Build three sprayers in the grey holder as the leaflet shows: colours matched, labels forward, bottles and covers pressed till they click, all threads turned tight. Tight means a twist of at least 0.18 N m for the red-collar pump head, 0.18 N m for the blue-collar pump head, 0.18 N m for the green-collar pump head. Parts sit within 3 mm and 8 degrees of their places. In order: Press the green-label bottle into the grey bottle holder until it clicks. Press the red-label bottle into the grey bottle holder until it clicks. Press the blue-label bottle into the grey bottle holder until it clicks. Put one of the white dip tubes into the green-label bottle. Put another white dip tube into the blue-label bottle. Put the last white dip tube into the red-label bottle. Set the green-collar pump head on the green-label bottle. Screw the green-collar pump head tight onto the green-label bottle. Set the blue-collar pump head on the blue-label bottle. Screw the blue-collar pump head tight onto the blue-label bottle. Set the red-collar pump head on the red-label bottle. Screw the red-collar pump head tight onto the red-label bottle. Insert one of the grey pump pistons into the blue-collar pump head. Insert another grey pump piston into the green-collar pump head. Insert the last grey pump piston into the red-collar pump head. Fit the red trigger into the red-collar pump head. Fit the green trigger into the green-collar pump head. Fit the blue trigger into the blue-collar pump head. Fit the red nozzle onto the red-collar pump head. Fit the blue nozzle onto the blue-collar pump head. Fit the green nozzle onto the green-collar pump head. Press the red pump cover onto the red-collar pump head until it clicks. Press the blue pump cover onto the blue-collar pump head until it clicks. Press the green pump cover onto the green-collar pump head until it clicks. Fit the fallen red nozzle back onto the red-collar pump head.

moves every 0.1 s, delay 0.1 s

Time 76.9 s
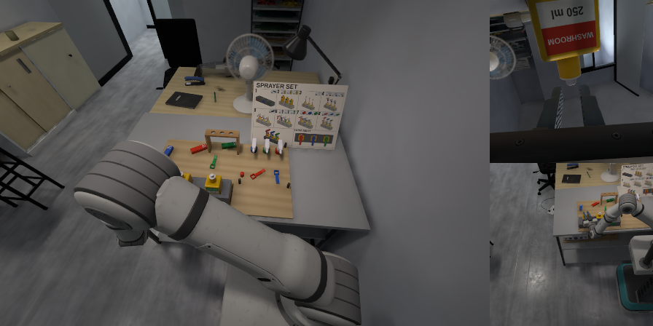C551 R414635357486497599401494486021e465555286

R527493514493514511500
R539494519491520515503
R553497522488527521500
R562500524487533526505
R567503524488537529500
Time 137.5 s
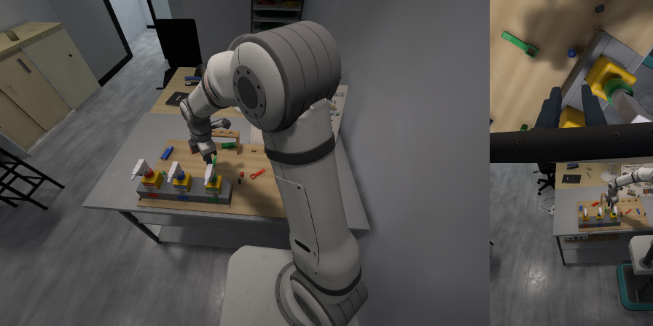C551 R473645364499600498538498408025e514529304

R558535498501534499500
R549537497501530499500
R538537497501524499500
R522531498501515499500
R510524499501507500500
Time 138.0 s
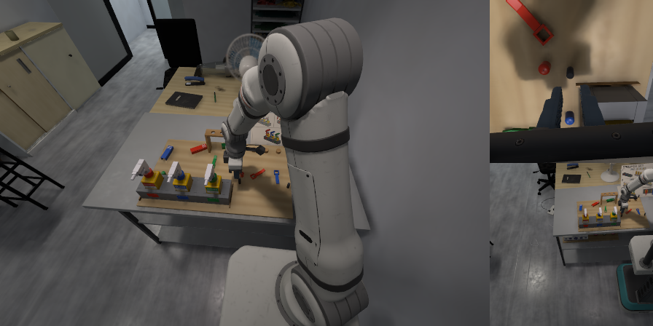C551 R495663363500600499492499400022e519531311

R502513499
hold
hold
hold
hold
hold
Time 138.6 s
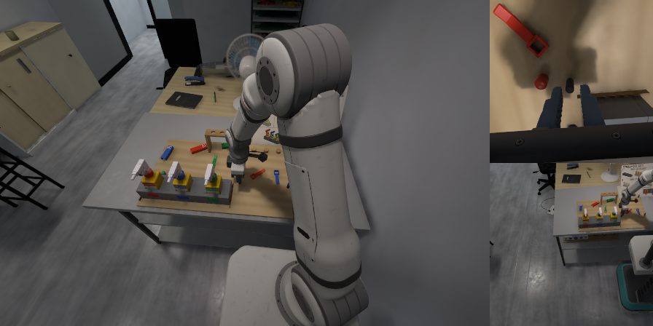C551 R496666362499600500490500400022e519532313

R500507501
R500513502500500499478
R500511502
hold
hold
R500500500
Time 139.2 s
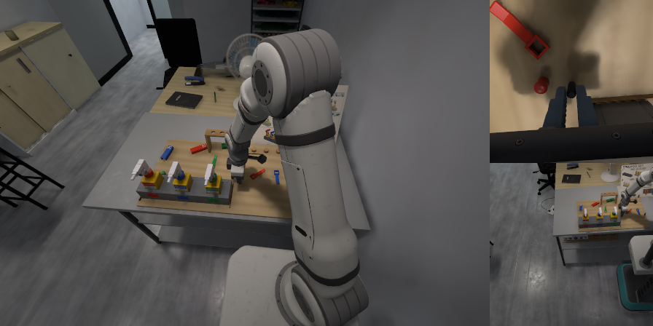C551 R496670363500600500491500400010e517534316

hold
hold
hold
R500488499500499500500
R499476497500496499500
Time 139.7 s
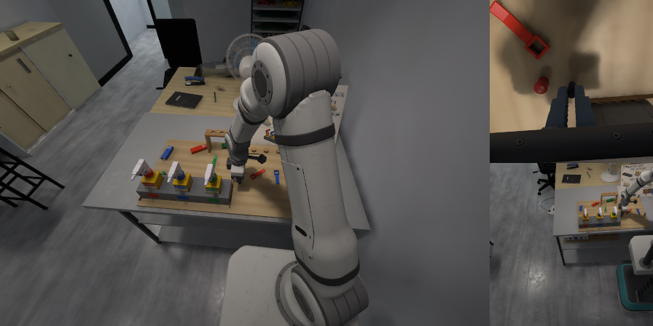C551 R496668363500600500491500400008e518533314

R497462488498485496500
R494455479495473492500
R493453471492462488500
R494456466490455485500
R494463464489452483500
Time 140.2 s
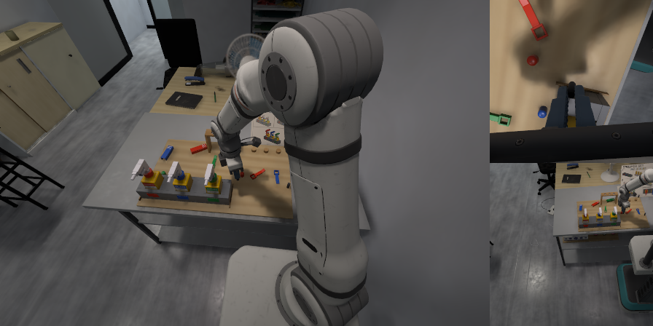C551 R493647352517598495539489409008e519525298

R495468465488451481500
R495475466487452480500
R493479467486453478500
R492485469485454476500
R489489472484455475500
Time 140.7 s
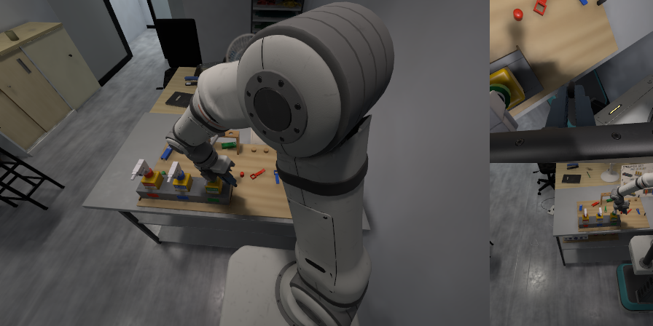C551 R490635335553585503582450472008e512523288

R487494477484457474500
R484498482485458472500
R481502486485459470500
R477505491485460468500
R474508495486461467500
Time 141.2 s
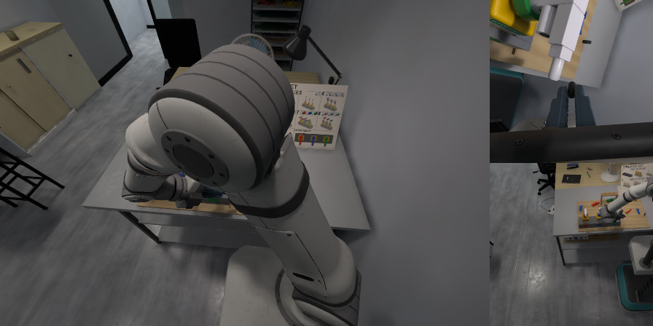C551 R481634326576555533541419542008e492531283

R471510499487462466500
R468509503487463464500
R466508506488463463500
R463506508489463463500
R461503508490463463500
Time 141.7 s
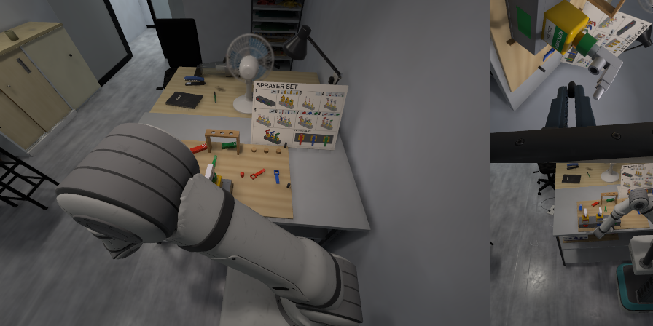C551 R465638328564521574454433559008e471545276

R459499509492464461500
R458496508494465461500
R459494507496467462500
R462494507498471466500
R475496512499480477500
